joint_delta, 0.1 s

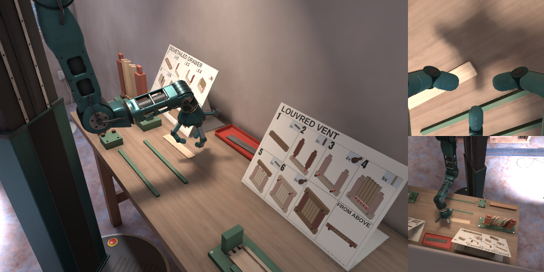R joints -43 0 98 25 -67 138, 309 273 74, 0 0 -100, -16 -99 0, 45, tips 0 -31 136, 26 15 136, -27 15 137. Torso joints 770. Base. Camera 601 -656 737, -22 81 -55, 97 25 -1

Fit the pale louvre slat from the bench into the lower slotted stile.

R498501468505528487501t500500500i500501500m500501500
